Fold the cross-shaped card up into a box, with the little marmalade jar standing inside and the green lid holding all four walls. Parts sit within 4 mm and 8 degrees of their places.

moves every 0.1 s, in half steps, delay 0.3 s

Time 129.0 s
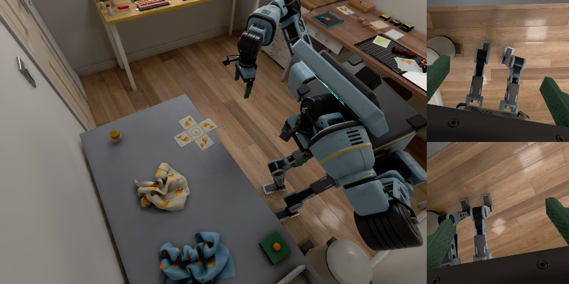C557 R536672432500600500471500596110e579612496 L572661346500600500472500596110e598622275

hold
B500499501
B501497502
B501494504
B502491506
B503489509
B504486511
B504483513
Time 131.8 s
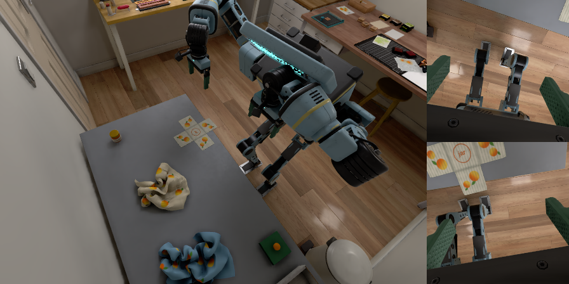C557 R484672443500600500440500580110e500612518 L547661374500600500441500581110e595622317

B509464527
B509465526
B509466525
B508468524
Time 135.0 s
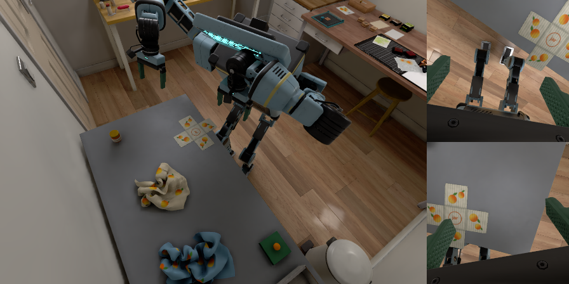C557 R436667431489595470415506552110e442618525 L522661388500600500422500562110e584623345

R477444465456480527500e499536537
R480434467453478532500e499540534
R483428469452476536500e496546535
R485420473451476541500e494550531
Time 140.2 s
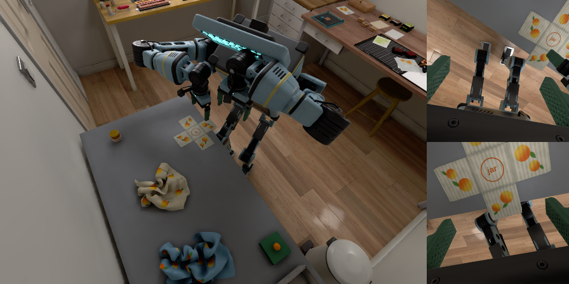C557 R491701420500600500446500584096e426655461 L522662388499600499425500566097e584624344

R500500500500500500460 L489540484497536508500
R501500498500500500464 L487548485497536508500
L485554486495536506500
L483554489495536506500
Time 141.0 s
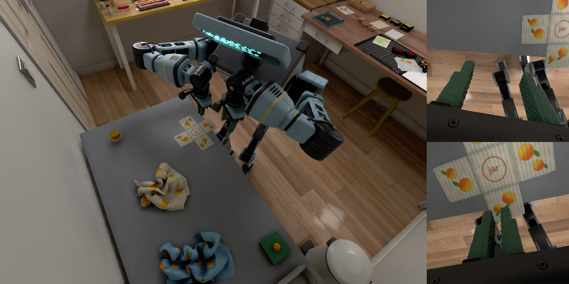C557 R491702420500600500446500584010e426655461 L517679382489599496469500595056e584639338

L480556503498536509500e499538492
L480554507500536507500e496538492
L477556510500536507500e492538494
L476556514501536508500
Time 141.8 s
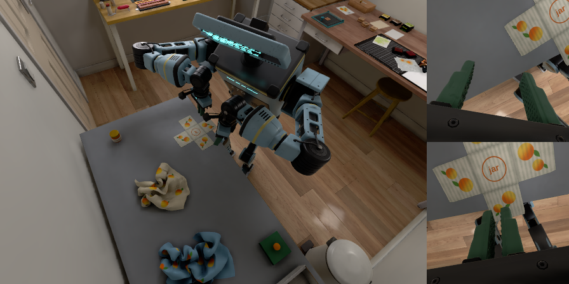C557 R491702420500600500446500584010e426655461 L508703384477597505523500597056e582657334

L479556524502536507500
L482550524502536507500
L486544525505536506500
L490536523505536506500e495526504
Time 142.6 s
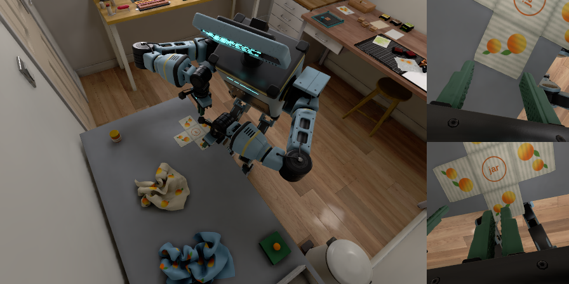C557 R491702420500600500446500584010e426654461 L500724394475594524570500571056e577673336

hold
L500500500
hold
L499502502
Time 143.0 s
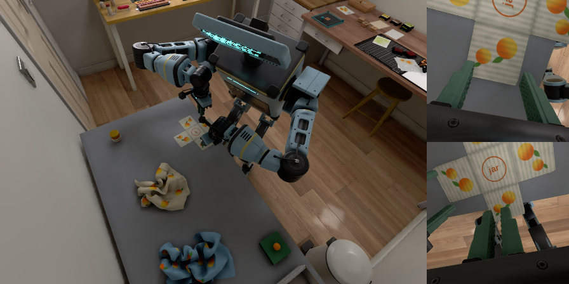C557 R491702420500600500446500584010e426655461 L500726396478593530580500559056e576675336

L495508504
L490516507
L488526509
R500502500 L491530508
R504510498 L494528505
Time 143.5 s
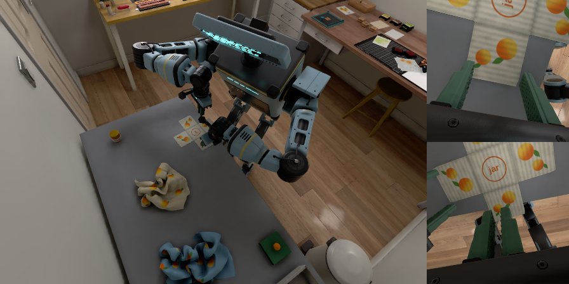C557 R491702420500600500446500584010e426655461 L499728397478593530580500560056e575676337

R508522496 L497524500
R514542488 L498514493
R521560483 L497510485
R522568481 L489510469498502499500
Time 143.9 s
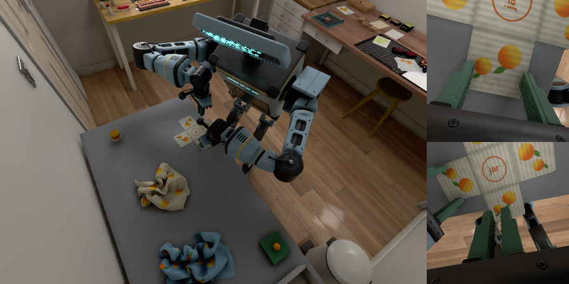C557 R491703420500600500446500584010e426655460 L497733398478593530580500560056e573679338

R522566481 L483510454498504499500
R515550487 L478512443498506499500e501496498
R509530492e508510486 L476512439498506499500e500496500
R504514495 L477512442498506499500e496500502
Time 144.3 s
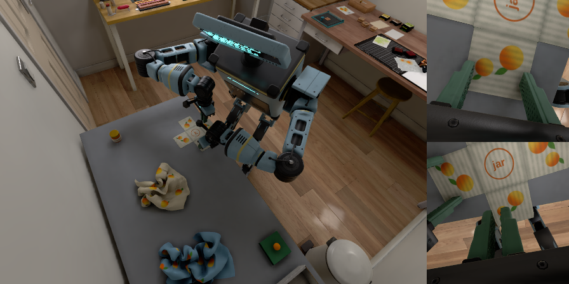C557 R496716416500600500446500584010e429664453 L495733394478593531581500559056e574679337

L479512449
L485512463498502499500
L491512475498502499500
L497520485
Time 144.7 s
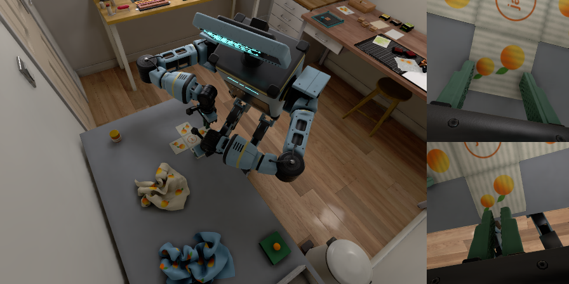C557 R498722415500600500446500584010e430666451 L490733383479593532584500555056e574678337

L500528493
L501530496
hold
hold
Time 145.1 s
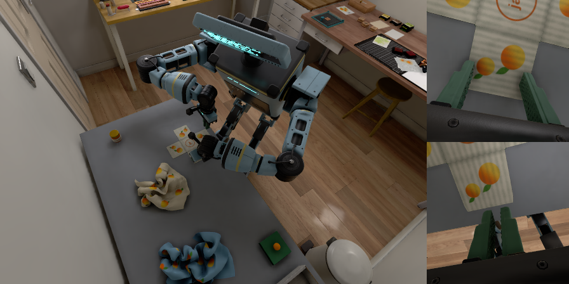C557 R498722415500600500446500584010e430666452 L488733379479592532584500554056e573679338

hold
hold
R496500495
R495502494
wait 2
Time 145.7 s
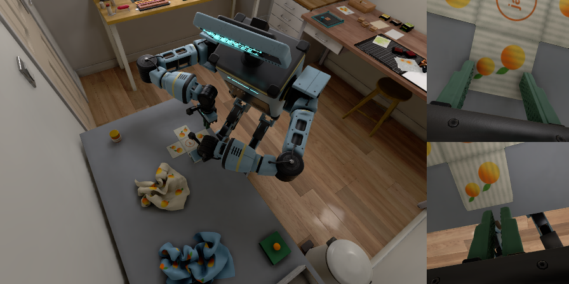C557 R498722415500600500446500584010e430666452 L488733379479592532584500554056e573679338

hold
R517518508
R535538517502502501500
R532550514502508501500
R517552508503516502500
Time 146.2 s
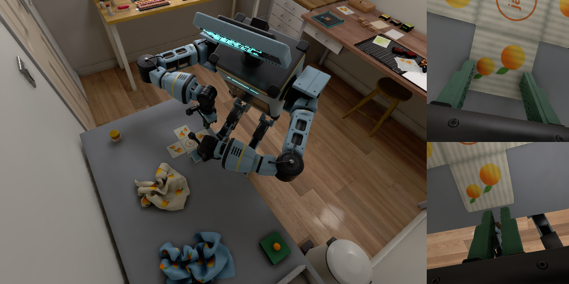C557 R498722415500600500446500584010e431667451 L488733379479592532584500554056e573679338

R503546502503514502500
R495534496502510501500
R485518491
R474508485498502499500
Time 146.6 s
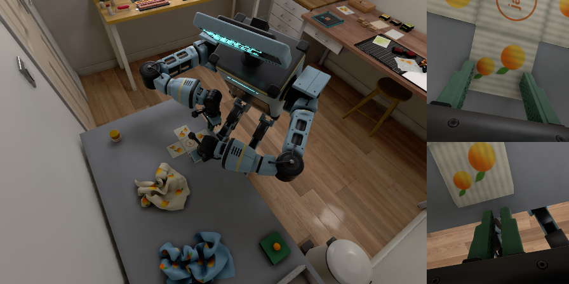C557 R504733418499600502453498588010e434674446 L488733379479592532584500554056e573679338

R475504483488498493500
R481500488479492489500
R483494489480480493500
R484486488490472500500 L504530498
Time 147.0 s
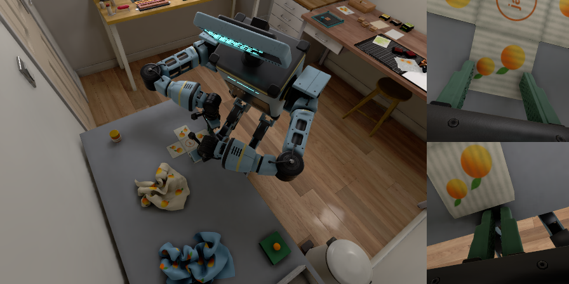C557 R502735417501600501454500589009e431675451 L488733379479592532584500554056e573679338

R485474486499482504500
R482466484507496508500e505462484
R476458479510506510500
R468456473511512511500
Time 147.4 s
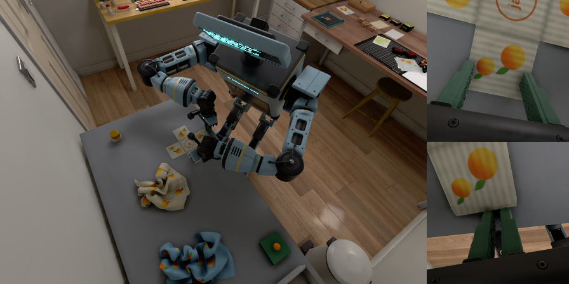C557 R501733417507599492442511581010e428673456 L488733378478592531583501556056e574679338

R456462466
R445474460
R435492453498502503500
R435510453
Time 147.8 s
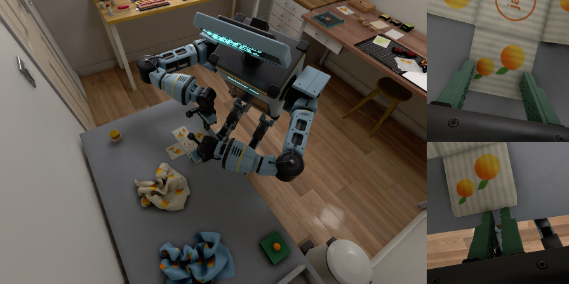C557 R497723414501600501445500584010e429665453 L488733378478592531583501556056e574679337

R441526462
R450532469
R458540473
R467544480
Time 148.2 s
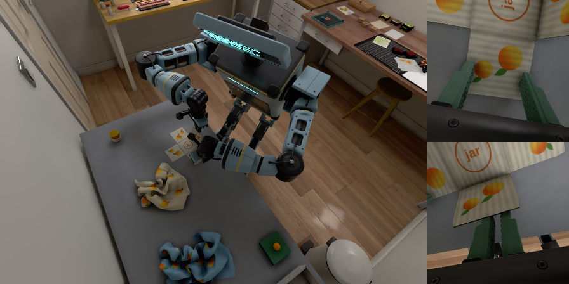C557 R485722405500600501446500584010e427666457 L488733378478592531583501556055e574679337

R480538487e500514503
R489530494e500506500
R495518496
hold
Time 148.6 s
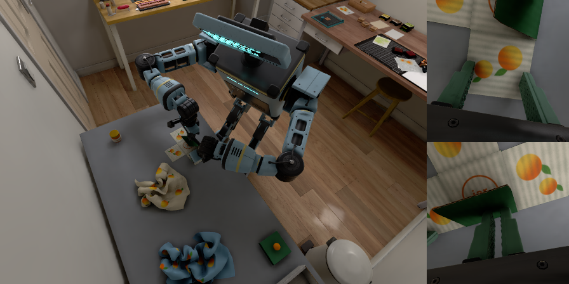C557 R477731401500600500446500584010e427670459 L488733378479593531583501555055e574678337

hold
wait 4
R491502488500490500500
R486502479500480500500
R486502479500486500500
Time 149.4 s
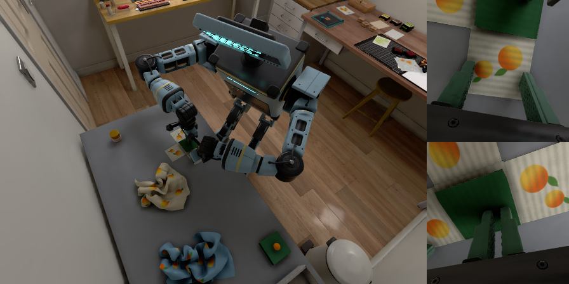C557 R476733400500600500446500584009e427670458 L488733378479593531583501555055e574679337

R493502487499494502500
hold
R496504495
hold
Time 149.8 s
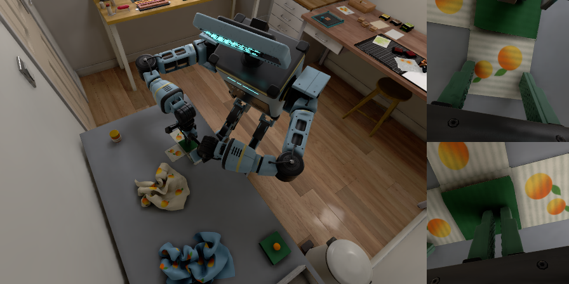C557 R475733398500600501438500579009e427670457 L488733378478593531583501556055e574679337

R493502492
R477496480
R457490464
R439482451
R425478440
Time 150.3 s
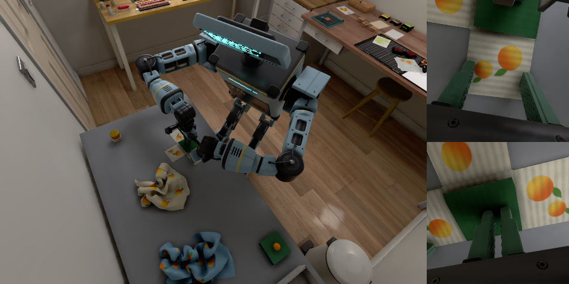C557 R474733397500600500438500578010e427670457 L488733378478593531583501556055e574679337

R416486435500498500500
R419500438500494500500
R435516450502490501500
R452526463503488502500
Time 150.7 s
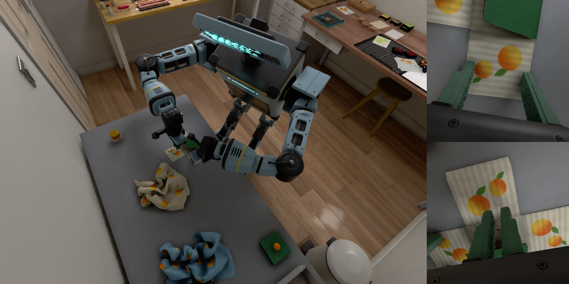C557 R458729385500600500438500578010e428668455 L488733378479593531583501555055e574679337

R477532480502490504500
R496530495500492503500
R511520509
R517506513498498499500
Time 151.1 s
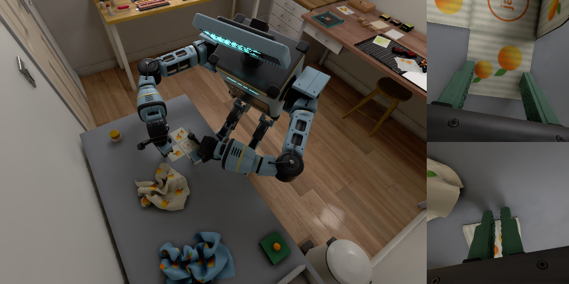C557 R448733376499600502432498573010e431670450 L488733378479593531583501555055e574679337

R517504513490502490500e484500531
R511500509481508483500
R512492507485520483500
R512486507496528489500
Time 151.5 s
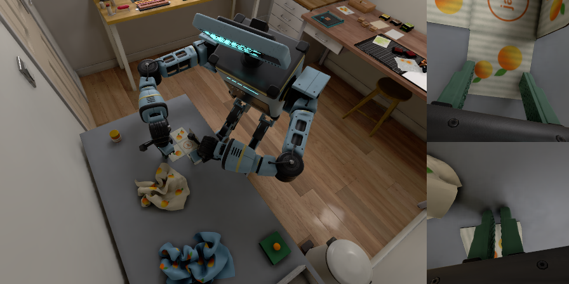C557 R449735378500600498431502573009e429671453 L488733378479593532584500554055e573679337

R516476505505518496500
R520468507510504503500
R529462512514492505500
R537460518515488507500
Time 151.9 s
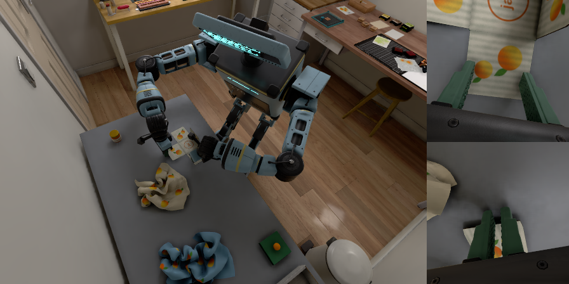C557 R450731379505600491443510582010e427671458 L488733378480593532585500553055e573678338

R548468527510492503500
R554480534
R562500540
R563518543
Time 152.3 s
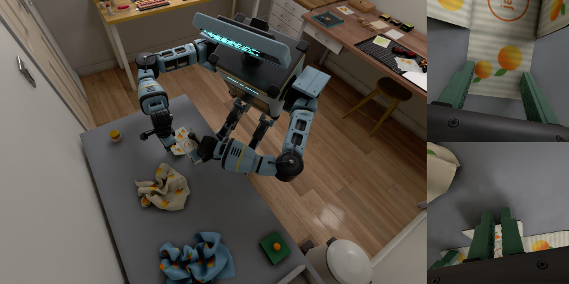C557 R455722383498600499439500579010e428664455 L488733378480593532585500553055e573678338

R552522537
R544532534
R536542528e500512500
R527544521e501512498
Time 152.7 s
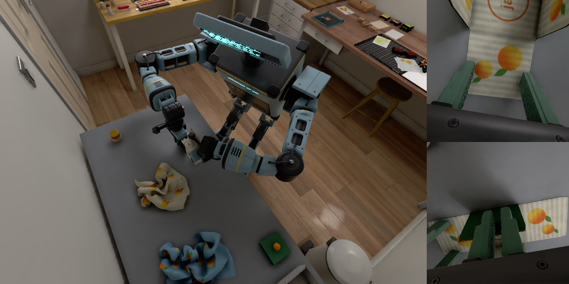C557 R467723391499600499438500579010e427665457 L488733378480593532585501553055e573679338

R516540512e501516498
R508532506e500520503
R502518501e500514503
R498506499e500502500
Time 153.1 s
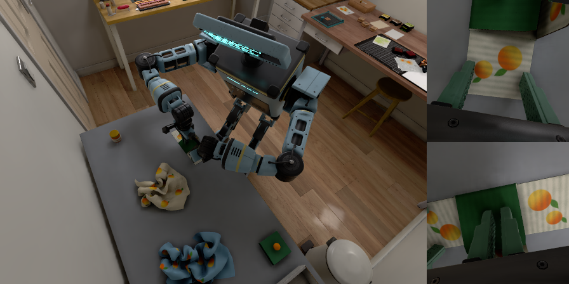C557 R473730396500600500439500579010e427668457 L488733378480593532585500553055e573679338

hold
hold
hold
hold
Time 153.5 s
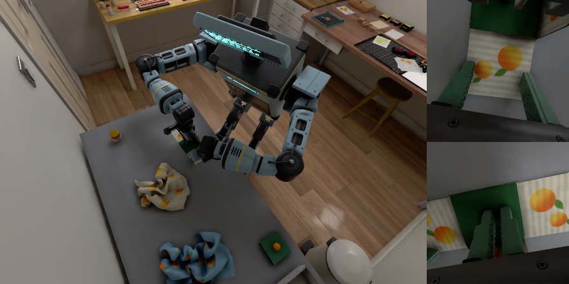C557 R474733397500600500439500579010e427670458 L488733378480593532585500553055e573679338

hold
R500504500500502500500
R502504501502504501500
hold
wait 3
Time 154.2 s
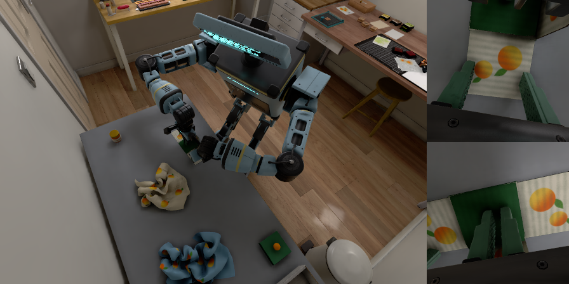C557 R474733397499600500440500580010e427670457 L488733378480593532585500553055e573679338

hold
R502500501
R505480504
R508458506
R521444516
R538444526
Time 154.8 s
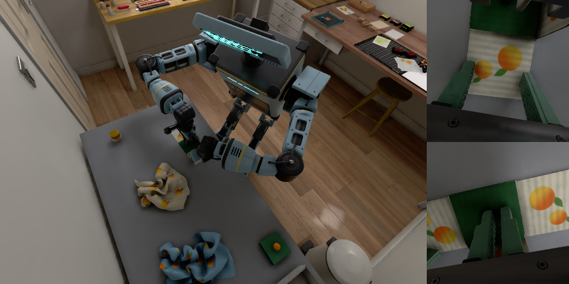C557 R474731397499600500440499580010e427669457 L488733378480593532585500553055e573679338

R539464528
R531484522501500498500
R514494511
R497496498
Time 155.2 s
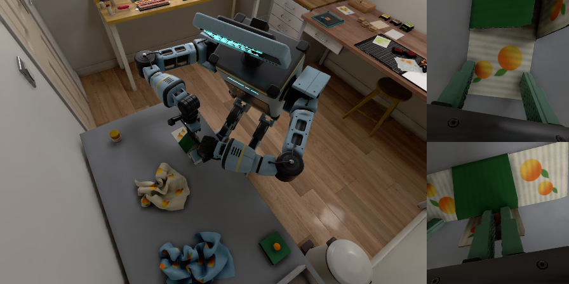C557 R481721402499600500440499580010e427664457 L488733378480593532585501553055e573679338

R476496482
R457496467
R439502455e498496506
R432508450e499498502
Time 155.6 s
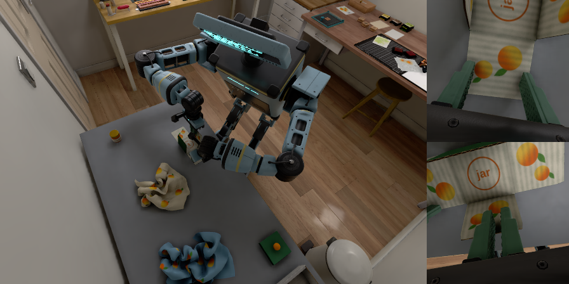C557 R481719403500600500440500580010e427663457 L488733378480593532585500553055e573679338

R448508463
R473504479
R492490491
R507480500
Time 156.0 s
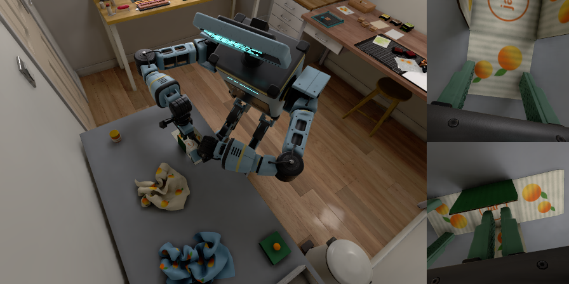C557 R469720394500600501440499580010e427663458 L488733378480593532585500553055e573679337

R537466511
R559460518
R543472513
hold
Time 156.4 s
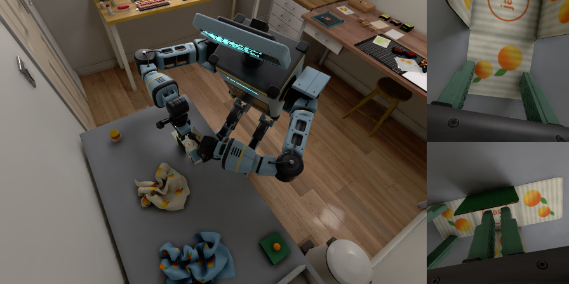C557 R470717393500600500440500580010e427662457 L488733378480593532585500553055e573679337

hold
hold
L502506501
R500502497500502500500 L500484500e501484498
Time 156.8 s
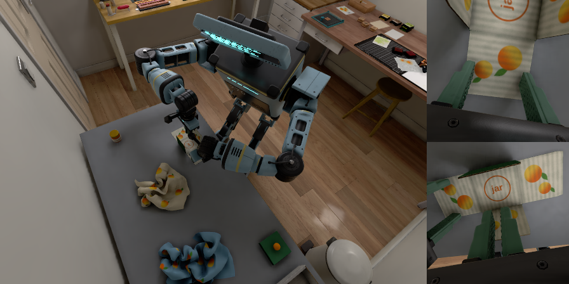C557 R477712396499600500440499580010e428659455 L488733378480593532585500553055e573679337

R501500496500510500500 L497472498502488501500e508480496
R504498495500520500500 L495466494505478504500e515484494
R505500494500528500500 L497464490506472505500e523488490
R506500489500534500500 L501456488507468508500e530484488
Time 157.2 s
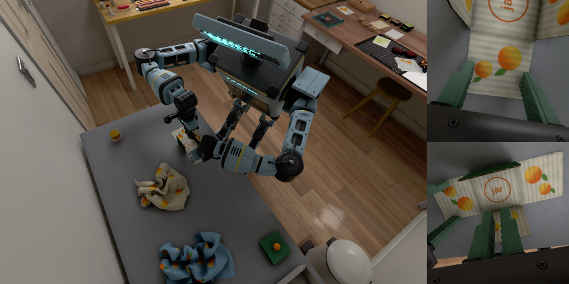C557 R477712395500600500442500582010e429659455 L488730378479593531583500556056e574676337

R508500483500538500500 L510456493507466508500
R511498479500538500500 L521462499507464508534
R514498475500538500500 L529474502507464508500
R515498471498536499500 L533484503507466508500
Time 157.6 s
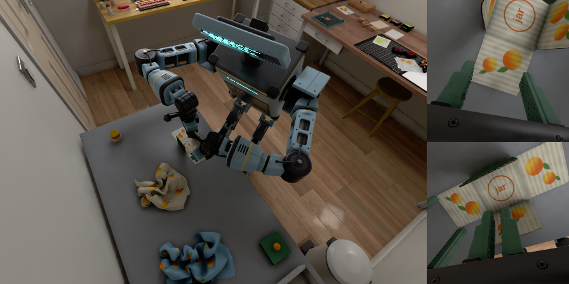C557 R478711394500600501460499592010e429659453 L488723376469590530570500571056e578674335

R517498468498536499500 L536492505504466508500
R518498463500538500500 L538496506504464508500
R521498460500538500500 L539496512504464508500
R521500460500536500500 L537494518504464508500e535500497
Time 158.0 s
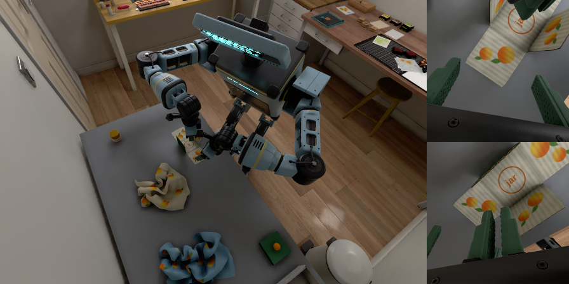C557 R482711387500600500491500600010e433658447 L496717377455586523546501589090e591673332

R519504462500536500500 L530494530503466510500e514502501
R518508463499536502500 L519494540503466510500e493510502
R518516466499538502500 L505496549503464510500e465520503
R515524471500538500500 L494496554501464511500e433520512
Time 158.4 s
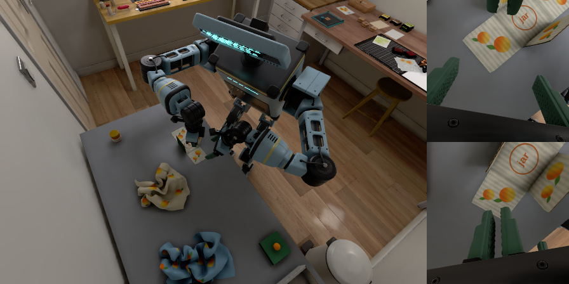C557 R486711378500600501519499598010e439658439 L503716381445583511521501598090e598673332

R510528477498536499500 L484496556500464510500e411524517
R507530485498536499500 L479496554500464510500
R505528494500536500500 L477496556500464510500
R502526497500538500500e502508497 L477500556498464509500
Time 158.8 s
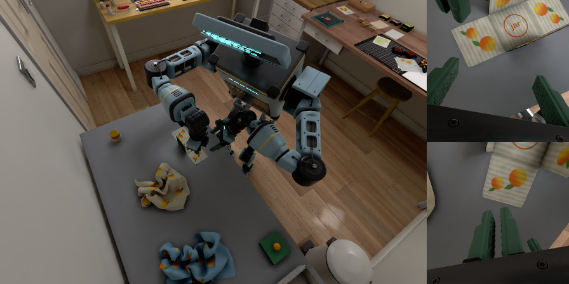C557 R489715372500600500546500589010e444660434 L503715392438578496495501600090e586678334

R500520497499538502500e500504500 L474504550498466509500
R498516499500536500500e500502500 L470508542497466510500
R500510500500530500500 L466514524495464509500
R500506500500524500500 L467520510495466509500e438504551
